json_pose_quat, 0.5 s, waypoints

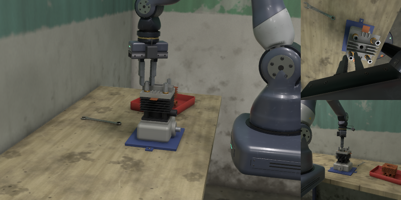R 440 -80 952, 0 0 -100, -88 -47 -1, 21. Base. Camera 203 1101 1238, 18 -94 -27, -98 -20 3
{"arm": {"position": [0.440, -0.080, 0.952], "rotation": [0.002, -0.857, 0.515, -0.002], "gripper": 0.021}, "base": [0.000, 0.000, 0.000]}

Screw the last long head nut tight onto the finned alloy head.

{"arm": {"rotation": [0.001, -0.857, 0.515, -0.006], "gripper": 0.000}}
